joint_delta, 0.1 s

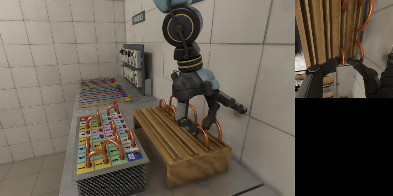R joints 24 74 2 82 19 10 -41, 798 -269 145, 26 -1 -97, 97 0 26, 16, tips 0 -21 176, 30 125 157, 0 19 178, -30 124 157. Torso joints 931. Camera 511 -628 382, 31 89 -32, 94 -33 -2

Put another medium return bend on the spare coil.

R501501501500500498500499t500501500i500500500m500499500r500500500
